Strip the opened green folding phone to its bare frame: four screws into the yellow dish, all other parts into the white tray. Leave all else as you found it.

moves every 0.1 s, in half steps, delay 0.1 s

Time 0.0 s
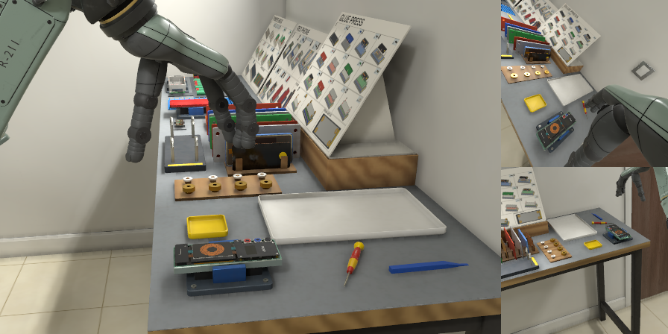C521 R479552410500600500585500552115t519487648i527625649m505626650r484626645e396557391

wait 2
Ri501500500m501500500r500488501
Ri502500500m502500500r500451492
Ri503500500m502500500r502429465
Rm502500500r503438437
Rr503470443
hold
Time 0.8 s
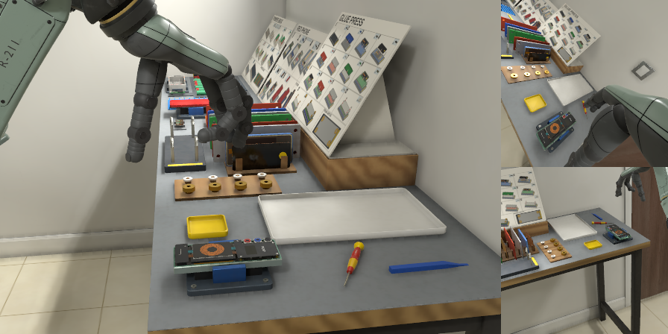C521 R479552410500600500586500552115t519487648i530625649m507626650r485554612e396557391

Rr500500491
Rr500500498
B505500500
B516500500
B528500500
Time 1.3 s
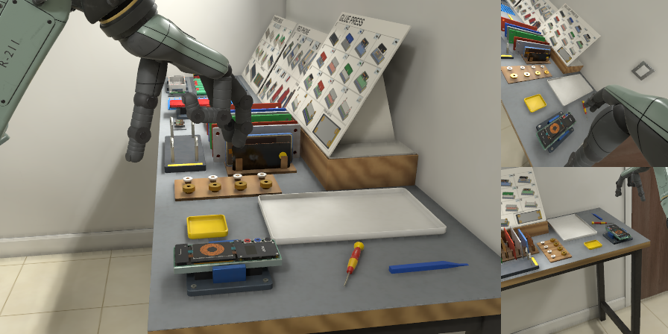C521 R479552410500600500585500552115t519487647i530625649m508626650r486548580e397557392

B532500500
B527500500
B515500500
hold
hold
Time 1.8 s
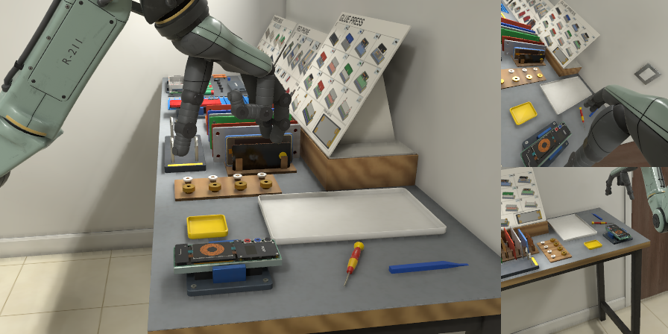C521 R492553418499600500585501552115t519487647i530625649m508626650r486548580e408557399

hold
hold
hold
hold
hold
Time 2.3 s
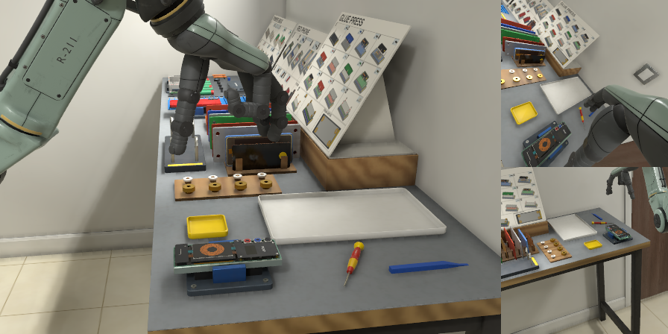C521 R491553417500600500585500552115t519487647i530625649m508626650r486548580e408557399

hold
hold
R522512507500512500500t500501500i500496501m500499500
R542524513500524500500t500504501i500493501m500496500
R555532518500532500500t500507501i500490501m500492500
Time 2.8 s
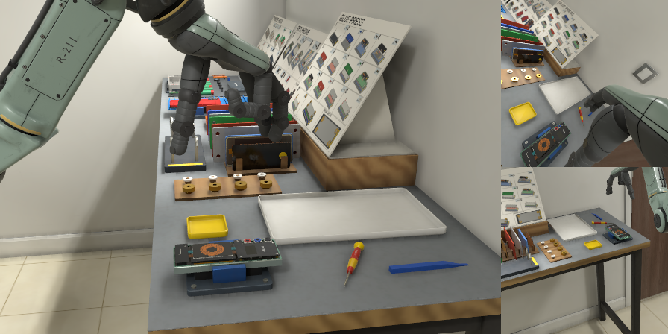C521 R492553417500600500587500549115t519487648i530624649m508626650r486548580e408557399

R567536520500538500500t500510501i500490500m500490500
R573538522498542498500t500511500i500490499m500489500
R573538522498542498500t500511500i500490500m500489500
R571540522500542498500t500511500i500490500m500489500
R571538522500542496500t500511500i500489500m500489500
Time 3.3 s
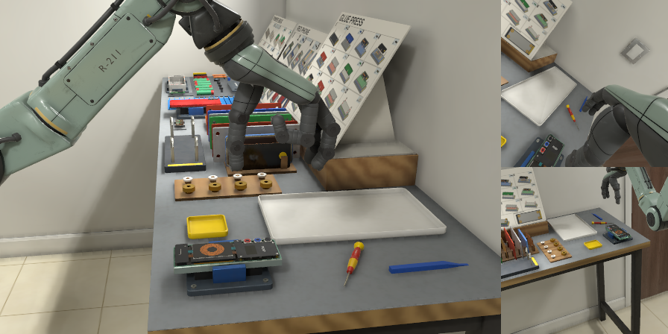C521 R510563423498600500599502515089t520501649i530608650m508611650r486548580e412555406

R571540522498542496500t500511500i500489500m500489500
R571538522498542496500t500511500i501489500m500489500
R569538522498544496500t500510500i501489500m500489500
R565538520498542498500t500510500i500489500m500488500
R557542518500526498500t500509500i500489500m500488500
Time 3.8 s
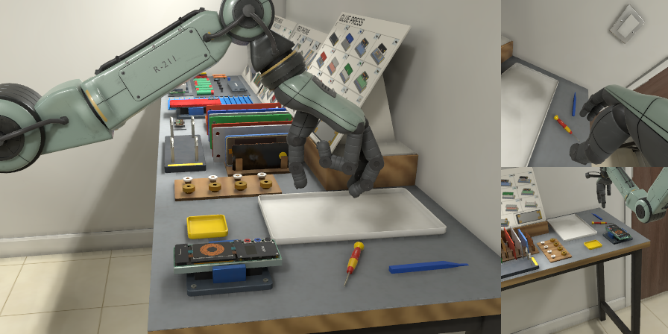C521 R530574428499600500597501475056t520518649i531591650m508594650r486548580e422548414

R548542514t500509500i500495500m500489500
R536542509t500510500i500494500m500495500
R528536509t500508500m500495500
R516522507t500506499i499493499m500496499r500500499
Rt500499500i500499500m500499500r500501500
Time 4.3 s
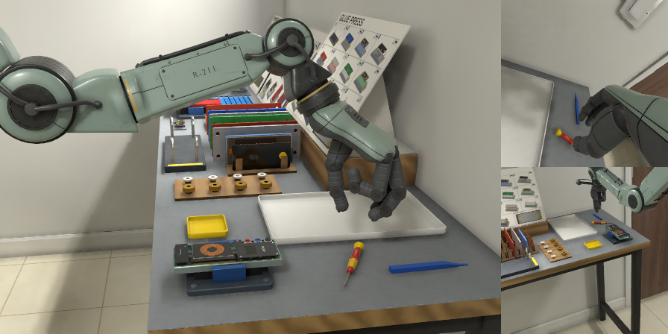C521 R542585432499600500593501464030t520531649i531579650m508581650r486548580e430540418

Rt499500500m500499500
Rt500509498i500497499m500496499r500500498
Rt500501500i500501500m500499500r500499500
Rt500500501
R500504500t500496501m500502501r500500501
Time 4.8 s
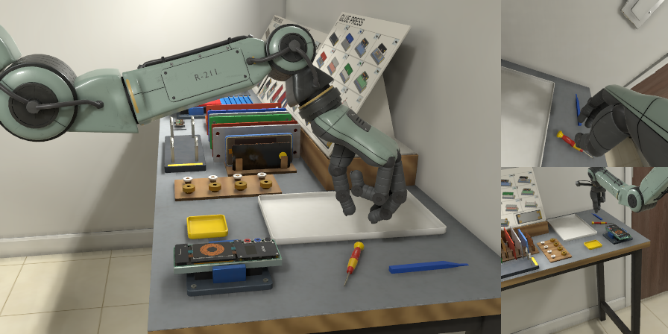C521 R542586432500600500593500464019t520538648i531575649m508576649r486548578e430540418

R500522498500502500500
R498546498
R498562500
R498564500500502498500
R498550498
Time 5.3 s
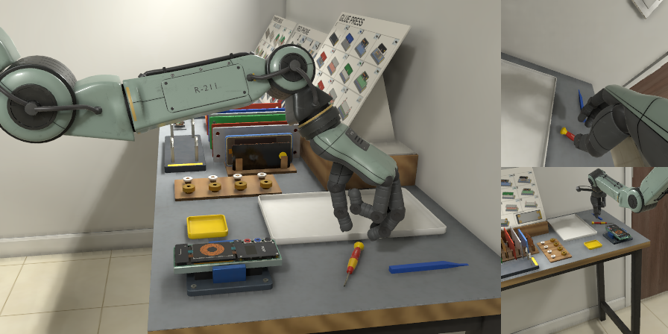C521 R542595432499600500593501463025t519534649i531578650m508578650r486548579e429540418

R498532498
R498522500
R498518500
hold
R500504500
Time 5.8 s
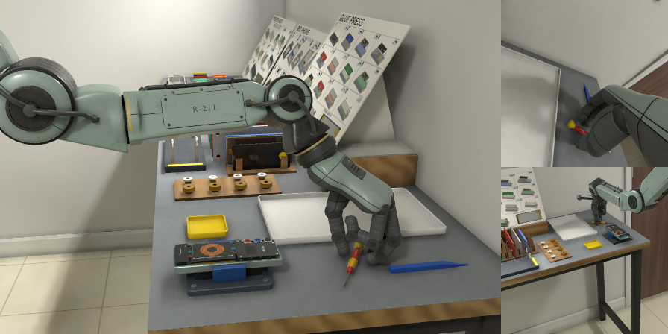C521 R542604432500600500593500462025t519534649i531578650m508578650r486548579e429541418

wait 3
R500506500t500502500i500498500m500498500
Rt500505500i500495500m500495500
Rm500495500
Rt500506500i500495500m500495500
R500506500498500500500t501506500i500495500m500495500
Rt501507500i500495500m500495500
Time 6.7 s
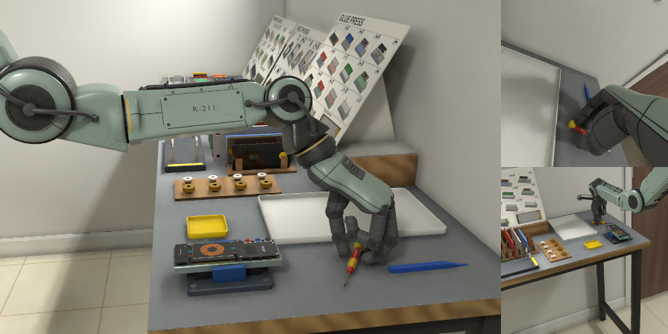C521 R542604432500600501593500462019t519535649i531573650m508573650r486548579e429541418

Rt501508499i500495500m500494500
Rt501509499i500495500m500494500
Rt500509499i500495500m500494500
Rt500503499i500494500m500500499
Rt501507498i499498499m500497498
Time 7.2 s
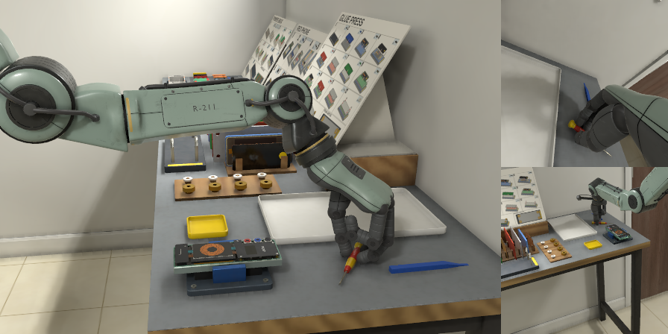C521 R542604432500600500593500462009t519539650i531567650m508566651r486548579e429541418

Rt501512496i499497498m500496497r500500497
Rt501515496m500494498r500500496
R500506498i499496498
Rr500500497
R500504498i499495498m499494497r500500497
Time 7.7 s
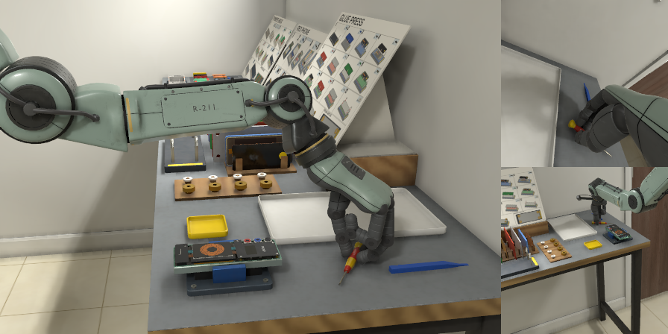C521 R542604432500600500593500462007t519540649i531566650m508566650r486548576e429541418

R500502500r500500497
Rr500501497
R500500500r500501497
R500498498
R500496500m500495498r500501497
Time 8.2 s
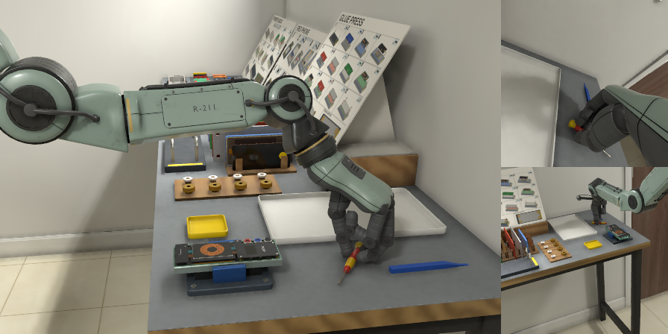C521 R542604432500600500593500462007t519540649i531566650m508565650r486549571e429541418

R500486500
R500474500
R500464500r500502498
R500462500
R500476500
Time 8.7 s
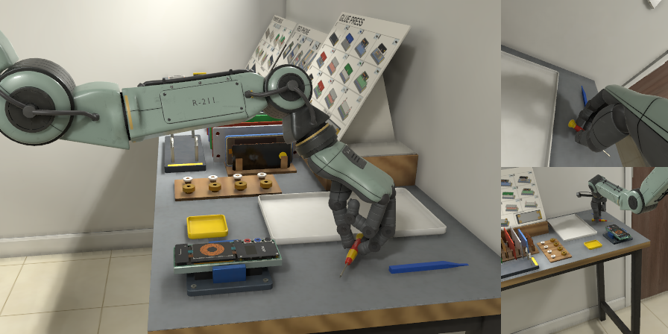C521 R542599432500600500593499462007t519540649i531566650m508566650r486551568e429541418

R500492500
hold
hold
R492480500
R482462499
